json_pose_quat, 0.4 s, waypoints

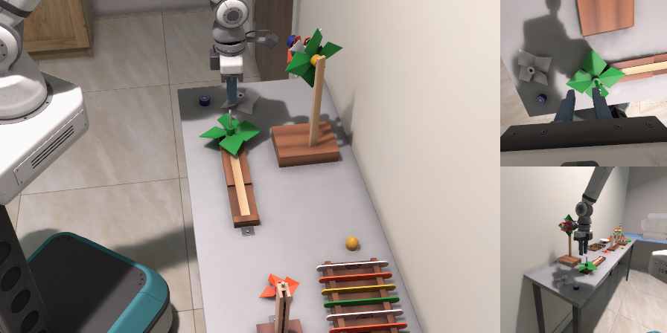R 358 -354 131, 0 0 -100, -85 -53 0, 27. Base. Camera -632 -935 1037, 63 34 -70, 48 -88 0
{"arm": {"position": [0.358, -0.354, 0.131], "rotation": [0.002, 0.875, -0.483, 0.002], "gripper": 0.027}, "base": [0.000, 0.000, 0.000]}

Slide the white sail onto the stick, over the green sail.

{"arm": {"position": [0.473, -0.310, 0.091], "rotation": [0.001, 0.933, -0.361, 0.001], "gripper": 0.030}}
